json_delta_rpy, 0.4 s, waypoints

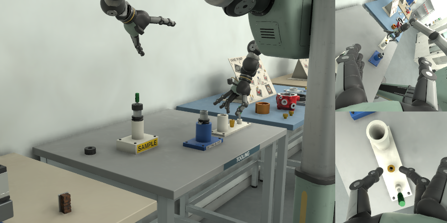R 587 -182 945, -5 45 -89, 99 14 1, 36, tips 0 -28 145, 23 103 129, 0 26 146, -23 102 130. L 440 302 1302, 35 -82 -46, -56 -57 60, 126, tips 0 76 145, 23 -74 147, 0 -74 147, -23 -74 147. Base. Camera -870 998 1369, 85 -48 -22, -50 -87 0

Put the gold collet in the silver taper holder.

{"right": {"position": {"x": -0.1, "y": 0.6, "z": -29.4}, "rotation": {"roll": 0.0, "pitch": 0.0, "yaw": 0.1}, "grip": 0.22, "thumb": {"thumb_x": 0.0, "thumb_y": 4.6, "thumb_z": -1.1}, "index": {"index_x": 0.0, "index_y": -1.8, "index_z": 1.7}, "middle": {"middle_x": 0.0, "middle_y": -6.1, "middle_z": -1.3}, "ring": {"ring_x": 0.0, "ring_y": 0.8, "ring_z": -0.8}}, "left": {"position": {"x": 0.2, "y": -0.1, "z": 0.0}}, "base": {"forward": 0.2, "left": -0.1, "turn_left": 0.0}}
